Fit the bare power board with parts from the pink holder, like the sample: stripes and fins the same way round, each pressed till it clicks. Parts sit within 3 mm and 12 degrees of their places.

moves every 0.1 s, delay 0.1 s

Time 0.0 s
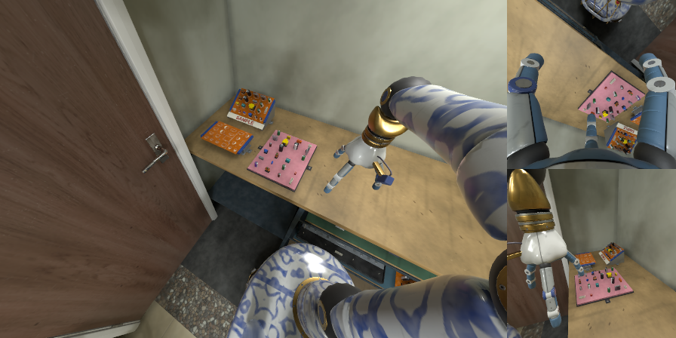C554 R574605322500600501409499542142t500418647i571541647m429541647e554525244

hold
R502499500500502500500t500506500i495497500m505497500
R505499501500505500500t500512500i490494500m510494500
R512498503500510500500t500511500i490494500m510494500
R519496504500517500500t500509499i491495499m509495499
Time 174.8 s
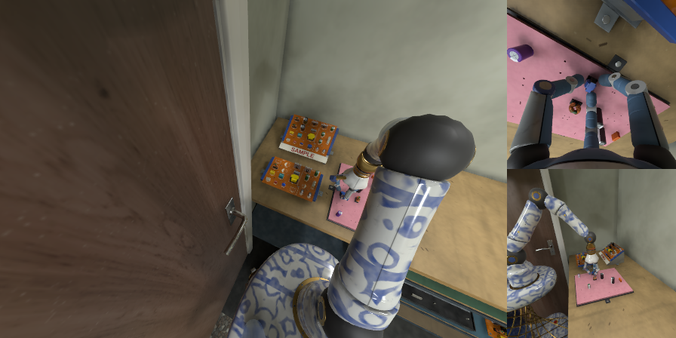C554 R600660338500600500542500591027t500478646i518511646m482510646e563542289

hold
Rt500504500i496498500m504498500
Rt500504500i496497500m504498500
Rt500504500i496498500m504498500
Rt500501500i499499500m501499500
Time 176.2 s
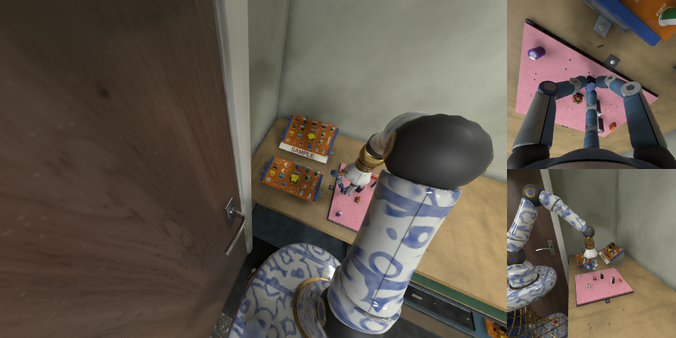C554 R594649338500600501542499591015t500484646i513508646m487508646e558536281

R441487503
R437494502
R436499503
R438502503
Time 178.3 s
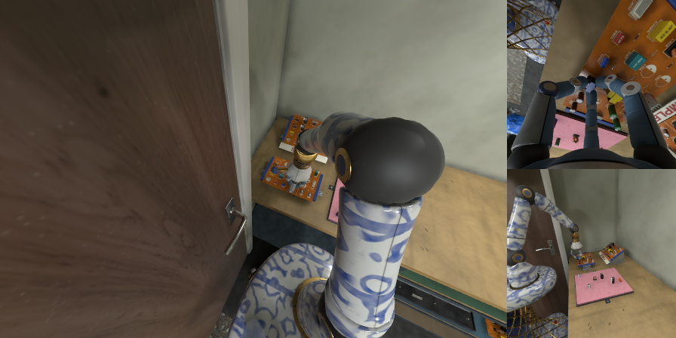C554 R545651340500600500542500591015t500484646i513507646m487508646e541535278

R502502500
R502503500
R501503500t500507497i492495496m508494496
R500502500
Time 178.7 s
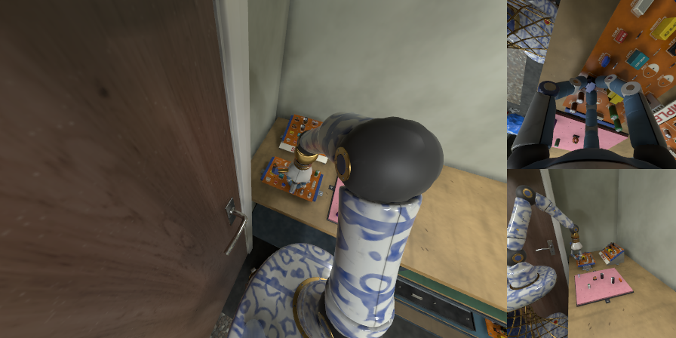C554 R546653340500600500542500591015t500484646i513507646m487507646e541535279

R500501500
hold
hold
R500501500t500516492i482489489m519489488
R500503500t500527483i469482475m531482474
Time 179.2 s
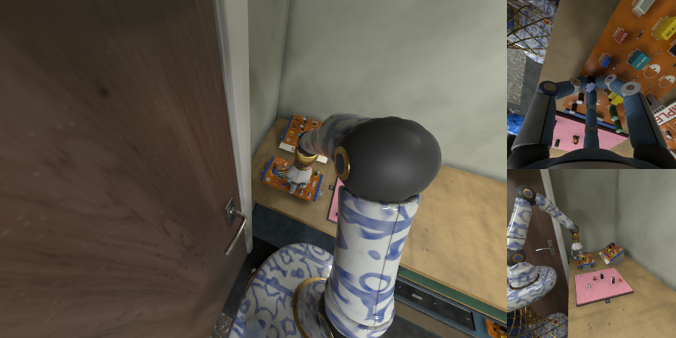C554 R545653340500600500542500591015t500484646i513507646m487507646e541535279

R500505500t500533476i462478463m538478462
R500508500t500533476
R500509500m537478464
R500510500
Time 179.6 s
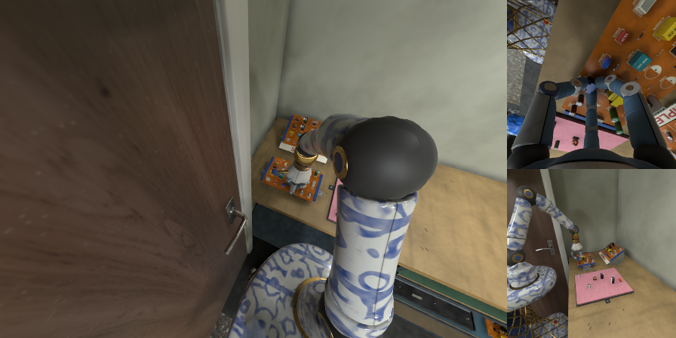C554 R545654341500600501543499590012t500486645i512507645m488507644e541536280

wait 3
R500505500t500517490i478487485m522487485
R500501500t500499500i499500500m501500500
R500500500i501500500m499500500
Rt500499500i501501500m499501500
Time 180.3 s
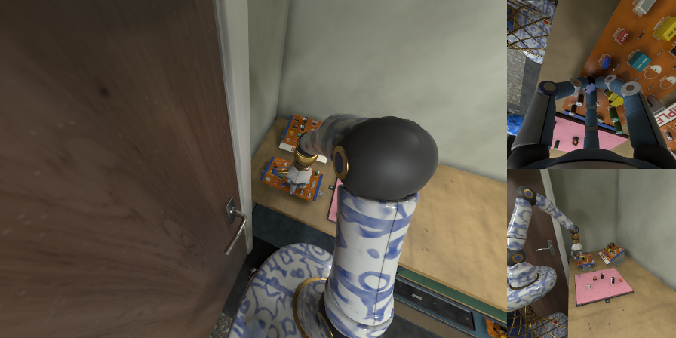C554 R545654341500600501543500591015t500484645i513508645m487507645e541536280

Rt500499500
Ri501501500m499501500
Rt500499499
R500499500
R500491500m500500499
R500483500t500501500
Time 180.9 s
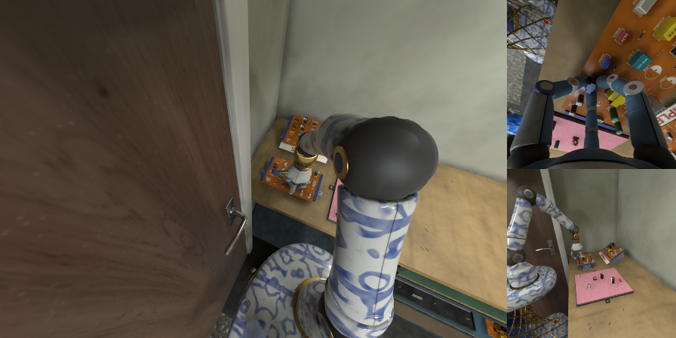C554 R545653340500600500543500591019t500482644i515509645m485509645e541535279

R501482500t500500501i501501500m499500500
R501486500t500498501i502501500m498501501
R500492500t500497502i503501501m497502502
Rt500497501i503501501
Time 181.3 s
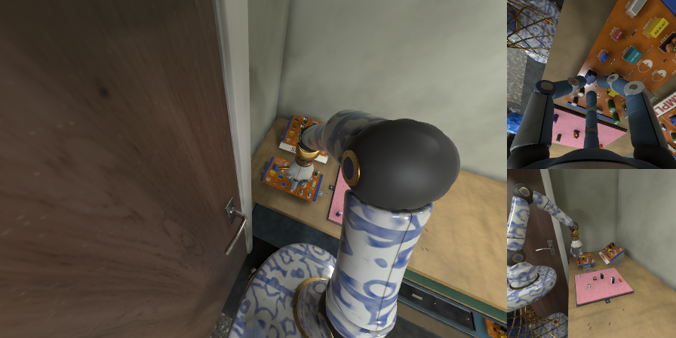C554 R546647341500600501543500591020t500482645i515510645m485509645e542534276

R500500500t500498501m498501501
hold
R501500500t500502500i499499500m501499500
R506500498t500503499i497498499m504498499
R513500495t500501500i499499500m501499500
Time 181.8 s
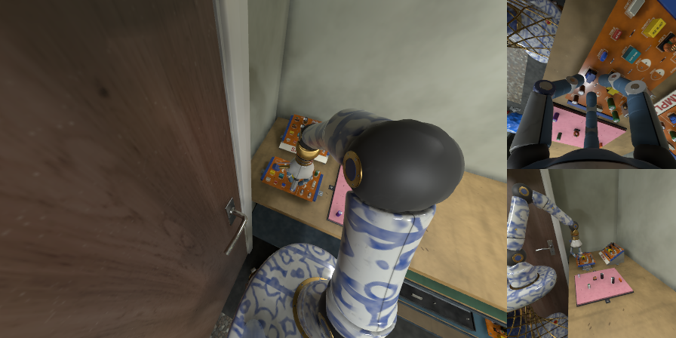C554 R546647340500600500542500591025t500480646i518510646m483510646e543533275

R525500490500503500500t500502499i497499499m503498499
R537500486500506500500t500500501i501501501m499501501
R550500482500509500500
R559500479500512500500
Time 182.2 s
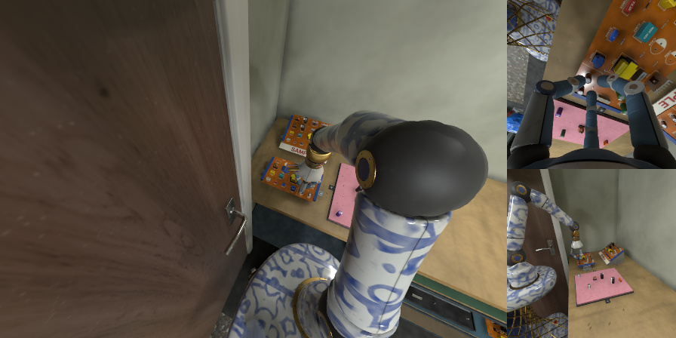C554 R558647336499600501547500588021t500481646i516509646m484509646e548532273

R564500477499514500500
R565500476499515499500
R565500477500516499500
R564501477500516499500
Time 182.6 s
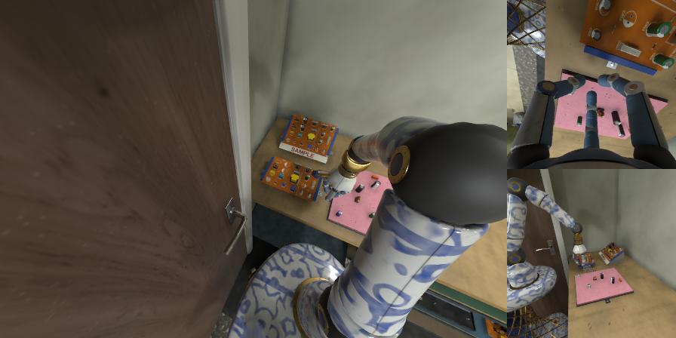C554 R582647328499600500562500578023t500481647i517510647m484510647e554531272

R565503477499515500500
R563505478499513500500
R553507481500510499500
R541509485500507499500
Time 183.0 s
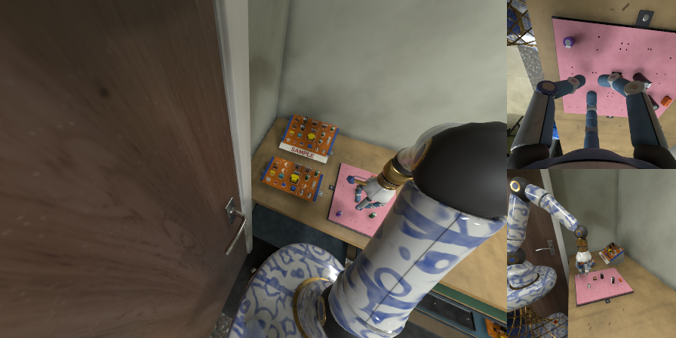C554 R612648317499600500579501562023t500481647i517510647m484510647e565534276

R525510491500504499500
R513510496
hold
R500502500
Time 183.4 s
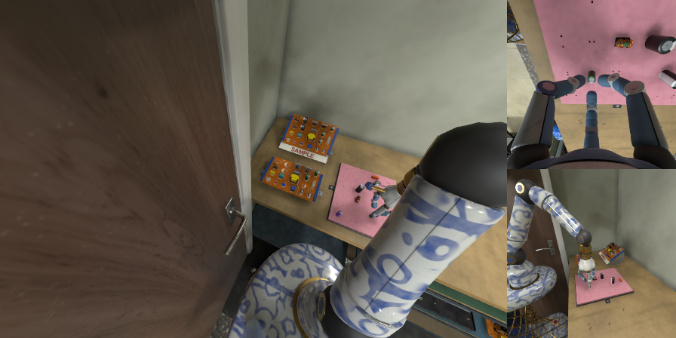C554 R621652314499600500582500558023t500481647i517510647m484510647e570536279

hold
hold
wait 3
R500499501
hold
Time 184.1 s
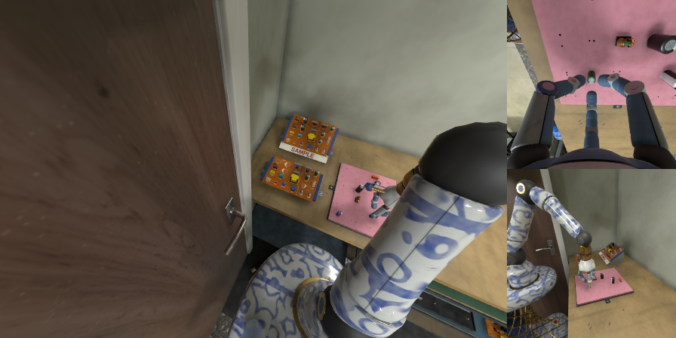C554 R622652314500600500582500558023t500481647i517510647m484510647e570537279

hold
hold
R500505499500501500500
R500510499
R501513500e502506509
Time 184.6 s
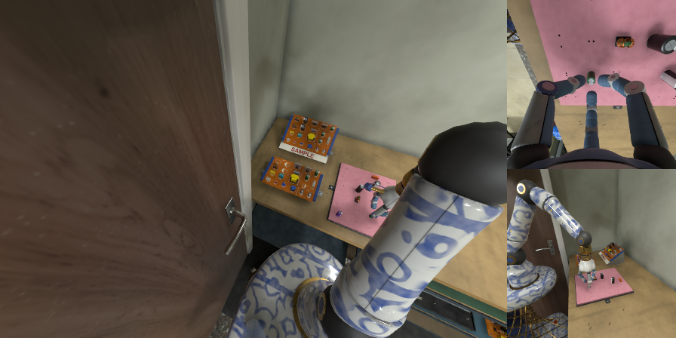C554 R622654314500600500582500557023t500481647i517510647m484510647e570537279

R501513500e502506509
R500509500e502504506
R500505500
hold
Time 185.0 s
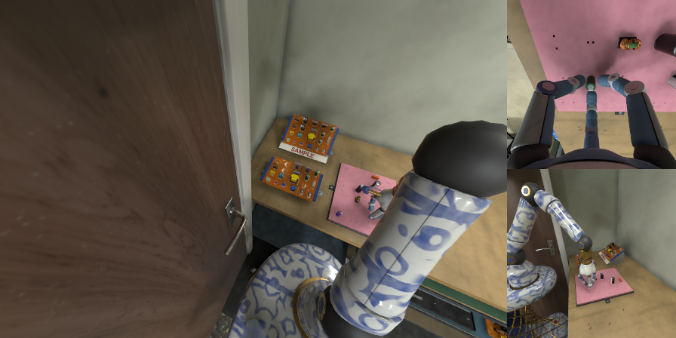C554 R622658314500600500582500557023t500481647i517510647m484510647e571539283

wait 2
Rt500503500i498498500m503498500
Rt500506500i496497500m505497500
Ri495497500
Rt500506500i495498500m505497500
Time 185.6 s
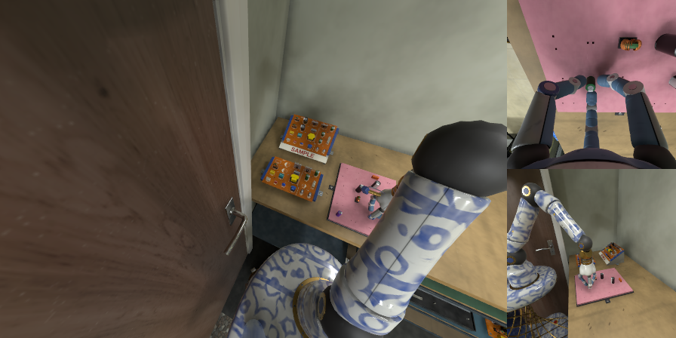C554 R622658314500600500582500557018t500484647i516509647m486509647e571539283

Rt500501500i495498500m501499500
Rt500500499i497499500
Rt500505497i496497497m506496496
Rt500509496i492495495m511494494
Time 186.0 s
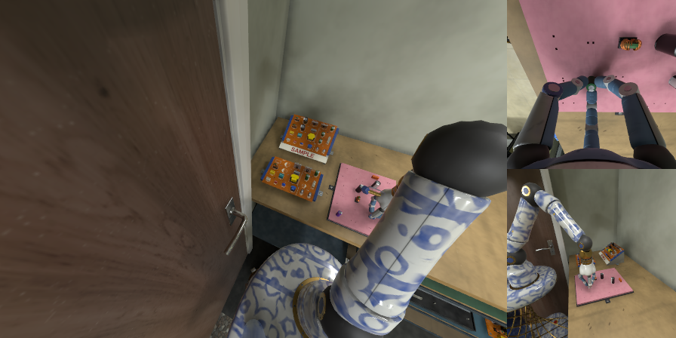C554 R622658314500600500582500557014t500485647i512507648m487508648e571539283

Rt500508497i494496496m509495495
R500495499m508495496
R499488500
R494480503i493496496
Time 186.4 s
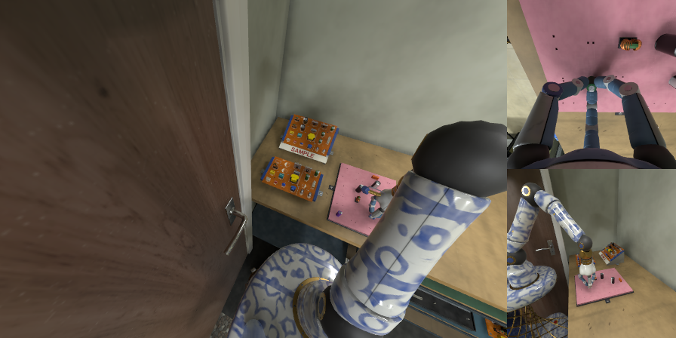C554 R622657314500600500582500557012t500487647i512507647m488508647e570538281

R486475507
R472476514
R458481520
R448488525
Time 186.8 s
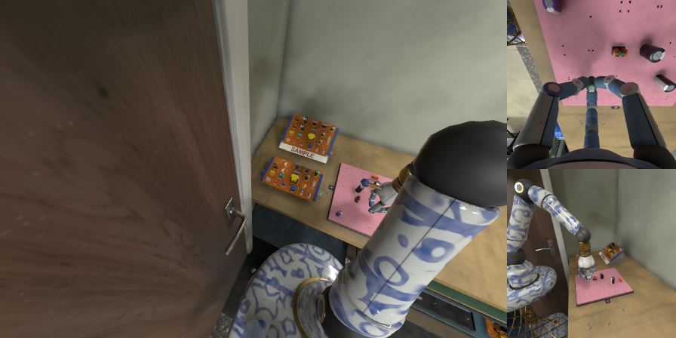C554 R615649317500600500582500557011t500487647i512507646m488508647e565535277

R444493527
R442496529
R442498529
R443500528500499500500
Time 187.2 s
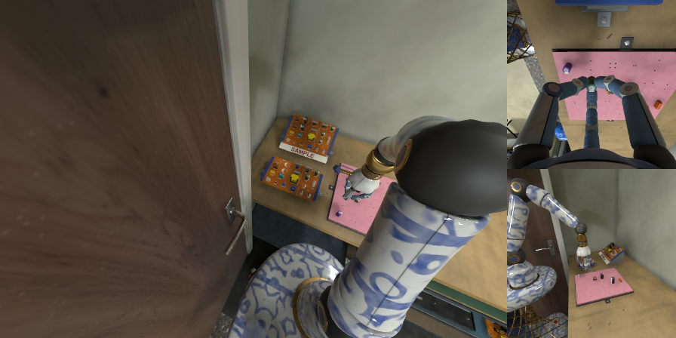C554 R589645330500600500582500557011t500487647i512507646m488508647e553532275

R444501528
R446502527t500508497i492495496m509493495e478506511
R451503525t500507497i493496496m508493496
R462506519i492495495m509493495
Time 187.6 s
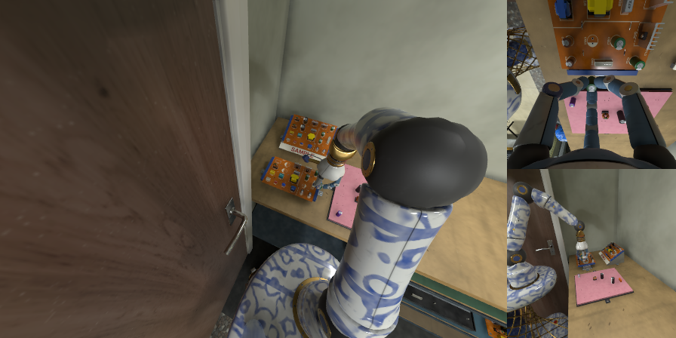C554 R568645340501600500582500558011t500487647i512507646m488508647e547534277

R475508512i493496496m508494496
R489508505t500506497i494496497
R499508501
R503505499
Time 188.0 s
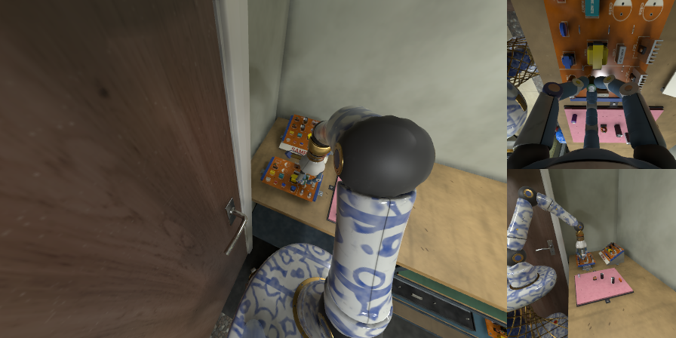C554 R556648345500600500582500558011t500487647i512507646m488508647e542536281

R503502499m507494496
hold
hold
R500500500
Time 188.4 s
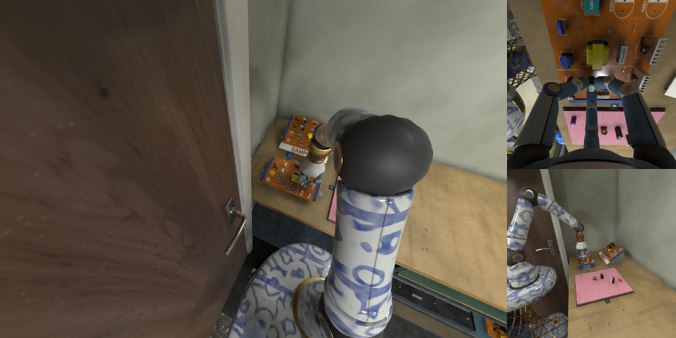C554 R557650345500600500582500558012t500487647i512507646m488507647e542537282

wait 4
R501501499
R502501498500501500500
R502502498
R502503499
R501503500
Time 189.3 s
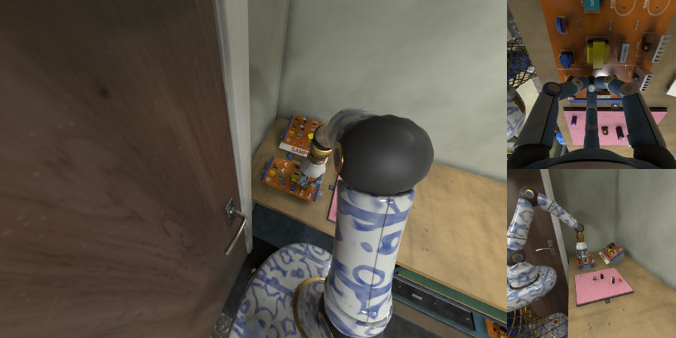C554 R558650345500600500582500557012t500487647i512507646m488507647e542537282

R500503500
hold
hold
Rt500507497i492496496m508493495
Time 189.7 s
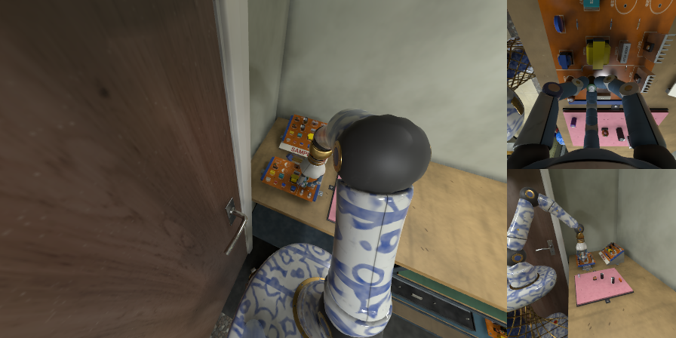C554 R558651345500600500582500557011t500487647i512507646m488507647e542537283

Rt500508497i492495496m509493495
Rt500509496i491495495m510492494
hold
Rt500512494i487492493m514490492
R500501500t500521488i476486483m525484482
R500503500t500530479i466480469m535478467
R500505500t500531478i465480468m536478466
R500507500m536478466
